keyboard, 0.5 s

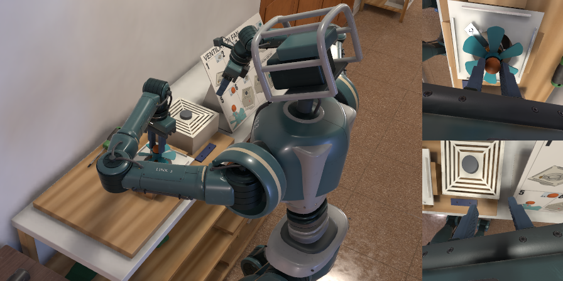R 96 1004 1504, -34 93 9, 25 0 97, 52. L -101 1079 1275, 0 100 2, -80 -1 60, 26. Base. Camera 1220, 4 63 77, 100 -6 0

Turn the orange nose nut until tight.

L> e25 x4
